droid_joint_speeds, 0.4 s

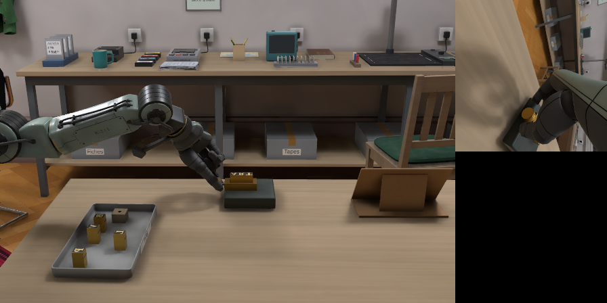R joints -2 27 81 28 -75 -104, 761 101 45, 62 -15 -77, 0 98 -20, 19, tips 19 30 149, 20 83 150, 8 52 86, -13 48 79. Torso joints 613. Base. Camera 825 -1101 550, -3 94 -33, 100 3 -1

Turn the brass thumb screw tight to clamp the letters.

[-0.30, 0.06, 0.00, -0.80, -0.11, 0.08, 0.84, 0.000, 0.000, 0.000, 0.000, 0.000, 0.000, 0.000, 0.000, 0.004, 0.000, 0.000, 0.000, 0.000, 0.000, 0.000, 0.000]
